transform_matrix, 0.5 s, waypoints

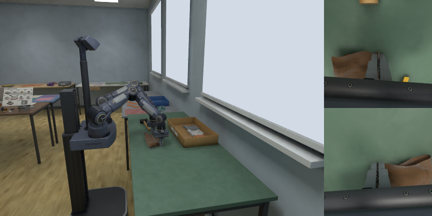R 530 -173 13, 0 0 -100, -100 -1 0, 2. L 505 82 13, -1 0 -100, 100 1 -1, 3. Base. Camera 260 -1587 688, 19 95 -25, 98 -19 0
right matrix: 0.009 -1.000 0.000 0.530 -1.000 -0.009 -0.001 -0.173 0.001 0.000 -1.000 0.013; gripper: 0.002
left matrix: -0.013 1.000 -0.007 0.505 1.000 0.013 -0.005 0.082 -0.004 -0.007 -1.000 0.013; gripper: 0.003
base: 0.000 0.000 0.000

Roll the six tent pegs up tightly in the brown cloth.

right matrix: 0.010 -1.000 0.005 0.521 -1.000 -0.010 0.002 -0.170 -0.002 -0.005 -1.000 0.034; gripper: 0.000
left matrix: -0.009 1.000 -0.011 0.500 1.000 0.009 -0.005 0.082 -0.005 -0.011 -1.000 0.031; gripper: 0.000
